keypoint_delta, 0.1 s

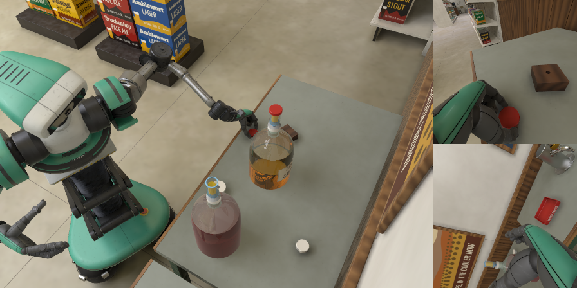R -461 828 409, 87 -18 46, 49 34 -80, 96, tips 15 -12 123, 21 106 124, 4 106 125, -13 107 122, -28 104 102. L 93 1237 1036, 39 88 -27, -58 0 -82, 28, tips 16 -13 125, 15 -68 126, 6 -44 74, -10 -40 66, -22 -39 60. Base. Camera 1252, -4 79 62, 100 5 0

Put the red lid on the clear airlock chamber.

R501500500 L500499500509501513491501487t499495499i500505499m500500497r500500497l501499497 B500500500
